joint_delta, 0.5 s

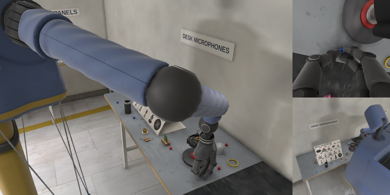R joints 62 74 -92 100 -62 -12 112, 573 -605 22, 0 0 -100, 100 1 0, 0, tips 0 -13 175, 15 15 178, -15 4 175. Torso joints 872. Base. Camera -54 -1106 797, 49 74 -45, 82 -57 -3

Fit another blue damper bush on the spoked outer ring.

R507506506509487503494500t500506498i500491497m500500500 B500500500
